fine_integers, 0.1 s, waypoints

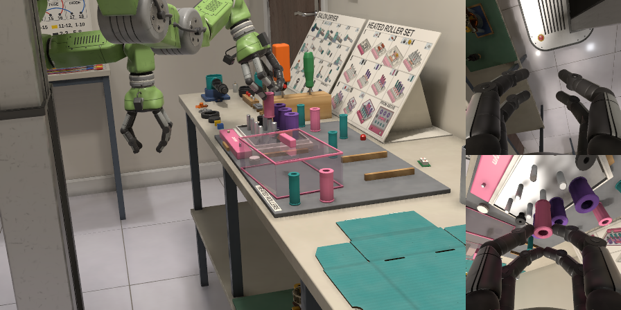R 457 174 929, 33 -33 -88, 71 71 0, 22, tips 18 -19 147, 18 19 146, -18 6 142, -18 -7 142. L 140 183 821, 0 0 -100, -96 26 0, 40, tips 18 28 147, 18 -28 147, -18 -28 147, -18 28 147. Base. Camera 51 -1343 1245, 18 94 -29, 98 -21 -6
45713,17359,92878,10278,24757,-2552,2181,1842,-1884,14655,1842,1897,14622,-1842,630,14241,-1842,-695,14240,13991,18284,82117,19046,-24961,37,4028,1828,2837,14686,1842,-2791,14707,-1842,-2777,14660,-1842,2808,14671,0,0,0

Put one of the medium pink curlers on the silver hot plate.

45668,17525,90819,10319,24792,-2629,590,1842,-749,14229,1842,397,14110,-1842,404,14180,-1842,-461,14178,14025,18247,82106,19193,-24913,-18,4039,1828,2890,14681,1842,-2866,14704,-1842,-2787,14655,-1842,2789,14694,3,3,0
